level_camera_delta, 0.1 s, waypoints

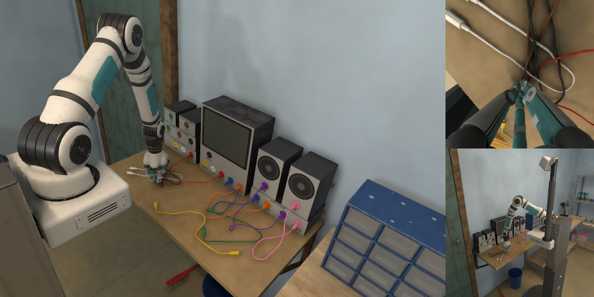R -233 822 984, 0 100 0, 89 0 -45, 1, tips 0 -5 150, 11 -2 152, 3 6 150, -8 11 149, -11 -3 149. Base. Camera 853, 4 55 83, 100 -7 0

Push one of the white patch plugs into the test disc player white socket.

R500500499500500500503t500517489i474507484m487481486r513482486l523507486 B500500500
